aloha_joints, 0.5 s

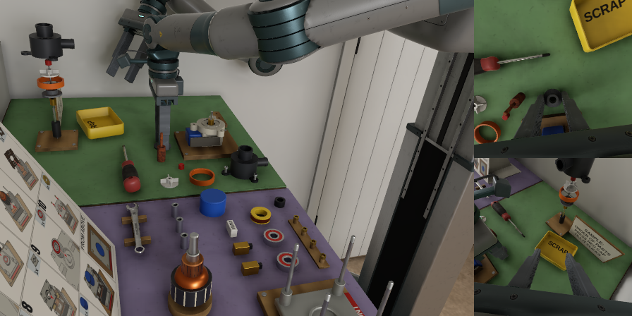R joints 23 22 8 99 47 -95 144, 674 -344 134, 47 40 -78, 64 -77 0, 54. L joints 67 -14 -95 53 71 -78 70, 592 -192 16, 0 0 -100, 0 -100 0, 38. Torso joints 870. Base. Camera 734 712 484, -31 -82 -48, -95 30 10
[1.168, -0.245, -1.652, 0.916, 1.239, -1.354, 1.218, 0.30, 0.406, 0.390, 0.146, 1.730, 0.815, -1.657, 2.517, 0.42, 0.870, 0.000, 0.000, 0.000]

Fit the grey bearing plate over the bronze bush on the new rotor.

[1.186, -0.234, -1.642, 0.953, 1.246, -1.378, 1.236, 0.00, 0.406, 0.390, 0.146, 1.730, 0.815, -1.657, 2.517, 0.42, 0.870, 0.000, 0.000, 0.000]
